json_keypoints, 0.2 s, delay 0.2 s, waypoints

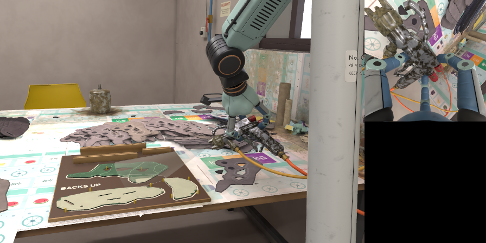R 402 125 166, 46 -44 -77, 39 -68 62, 59, tips 0 -45 145, 31 18 146, -29 16 146. Base. Camera -395 428 394, 96 -14 -26, -14 -99 2
{"arm": {"points": [346.7, 177.9, 258.6, 386.3, 152.2, 141.3, 417.1, 98.0, 190.5], "thumb": [0.0, -44.7, 145.4], "index": [30.6, 17.7, 145.8], "middle": [-29.0, 16.2, 145.9]}, "base": [0.0, 0.0, 0.000]}

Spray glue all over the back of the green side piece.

{"arm": {"points": [381.5, 229.9, 257.6, 424.1, 199.1, 145.1, 449.4, 155.2, 185.2], "thumb": [0.0, -20.6, 139.3], "index": [-5.0, -1.3, 127.6], "middle": [5.0, 4.8, 128.7]}, "base": [0.5, 0.4, 0.000]}
